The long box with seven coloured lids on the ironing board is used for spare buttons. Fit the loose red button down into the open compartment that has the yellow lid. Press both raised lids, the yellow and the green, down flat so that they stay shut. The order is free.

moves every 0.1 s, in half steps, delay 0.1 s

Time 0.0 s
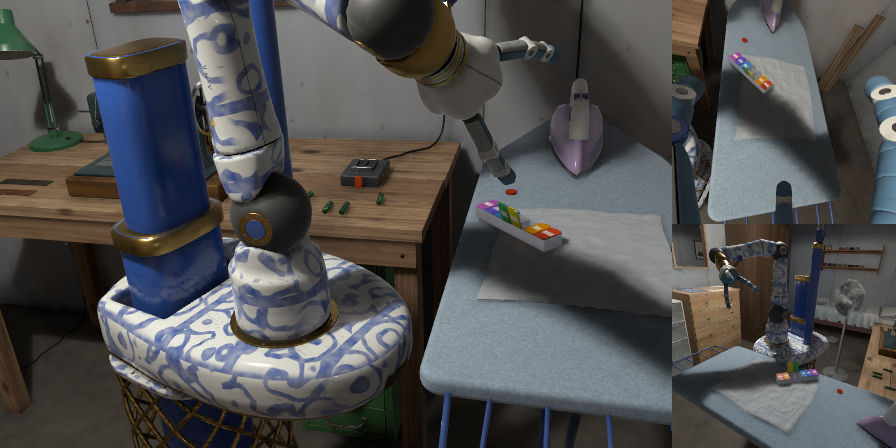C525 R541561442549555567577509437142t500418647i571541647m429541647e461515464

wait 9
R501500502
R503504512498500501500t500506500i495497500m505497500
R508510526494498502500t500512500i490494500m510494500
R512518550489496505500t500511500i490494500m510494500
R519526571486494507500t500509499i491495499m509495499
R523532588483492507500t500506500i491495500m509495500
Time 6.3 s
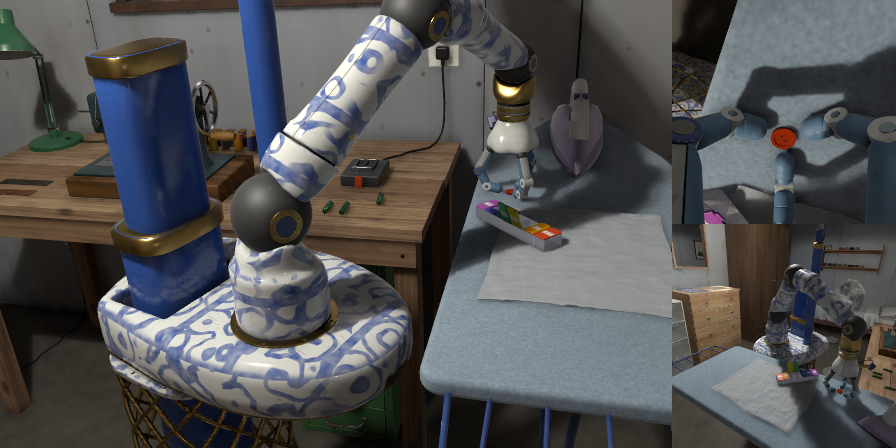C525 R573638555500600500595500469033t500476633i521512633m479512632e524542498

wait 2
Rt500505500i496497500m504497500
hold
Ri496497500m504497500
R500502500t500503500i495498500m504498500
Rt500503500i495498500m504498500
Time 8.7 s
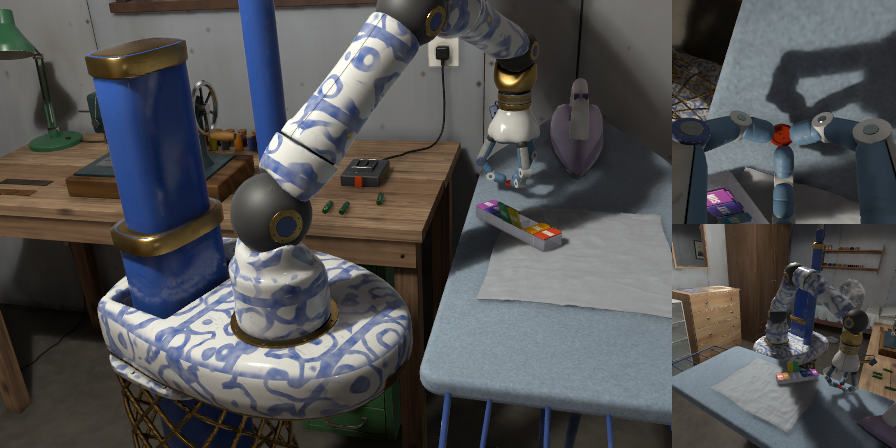C525 R573629553499600499593500464016t500482632i513507632m486508632e522539497

R496456430492520503500
R495478411493522504500
R497492403493522504500
R497498403493522504500
R497500403491520504500
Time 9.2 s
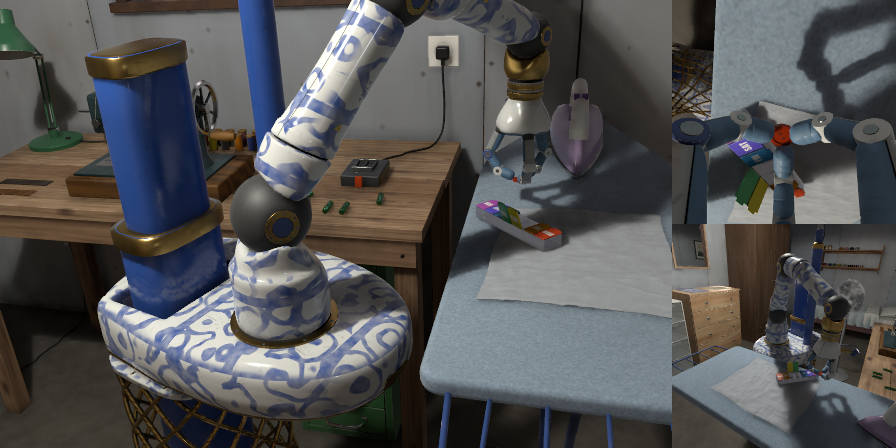C525 R572623531495600494584500447016t500482632i513507632m486508632e516531487

R497502403491520504500t500503498i498499499m503497498
R497506410493520504500
R497510427495516503500
R499514452495512503500m502497498
R500514476i499499499
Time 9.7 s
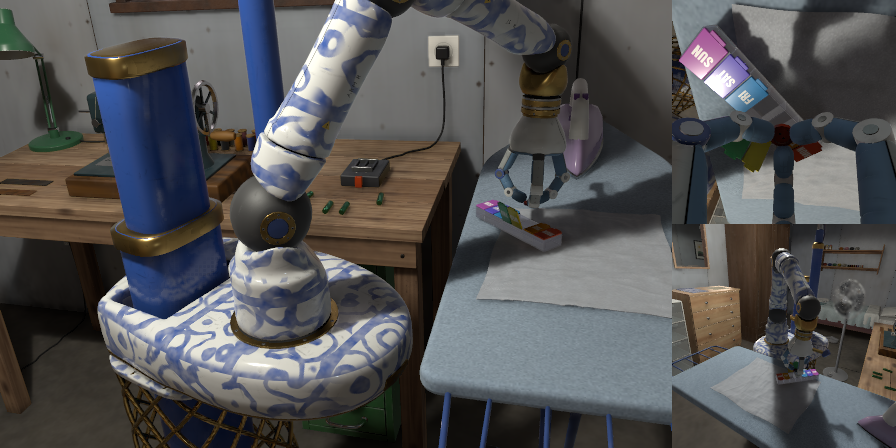C525 R571625510491599489575500434016t500482632i513507632m486508632e513527480

R500508490
Rt500502499m502499498
hold
hold
R496510501
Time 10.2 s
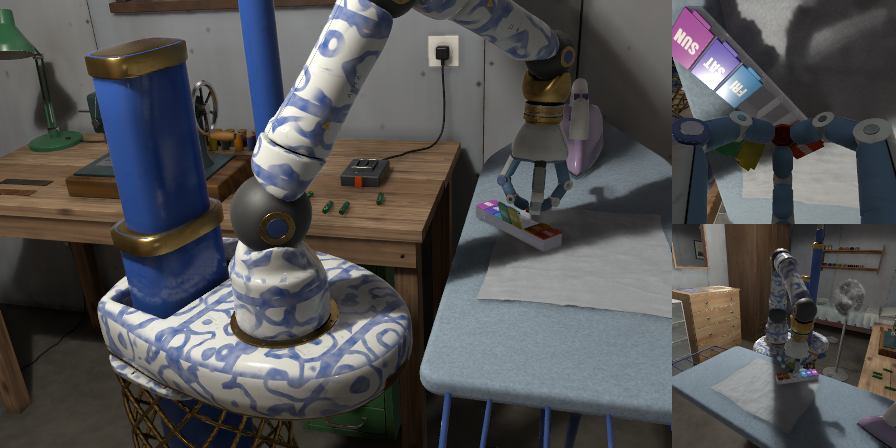C525 R571626509491599489575500433017t500483632i513507632m486507632e514527480

R490520500
R490524500
R493524500
R496518501500502500500
R500510500
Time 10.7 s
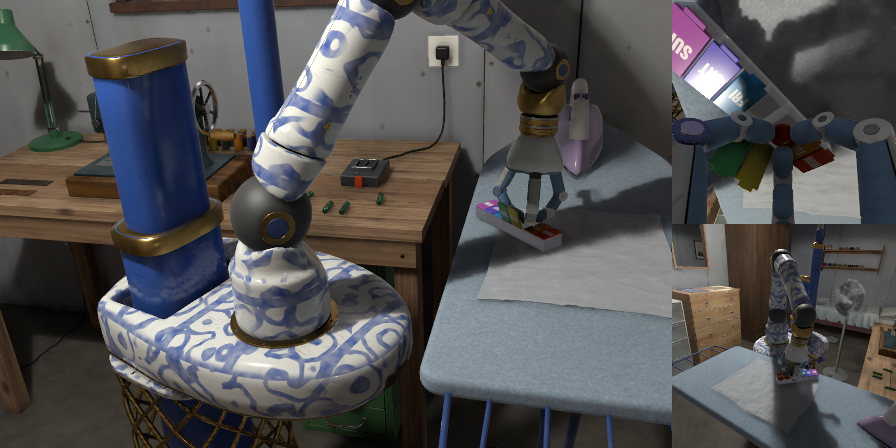C525 R569632509490599489574500433017t500483632i513507632m486507632e515528480

hold
Ri498498499m503498498
Rt500503498m504498498
hold
Rt500502499m503499499
R500500500t500501500i499500500m501500500
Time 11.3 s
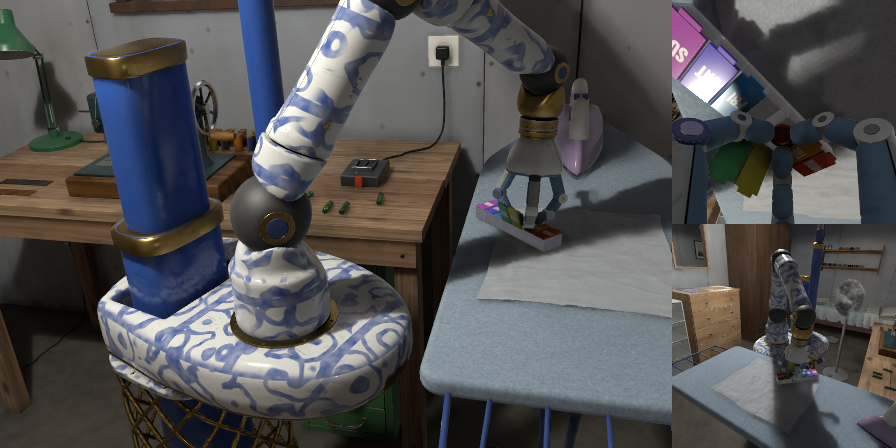C525 R570632509491599489574499433017t500482632i513507631m485507631e515528480

R500498500t500499500i501500500m499500500
R500492500502500499500t500498500i501501500m499501500
R499486498504504495500t500497500i502501500m498501500
R499474498509510489500t500494500i507504500m494504500
R499464498518518483500t500489500i512507501m490507501
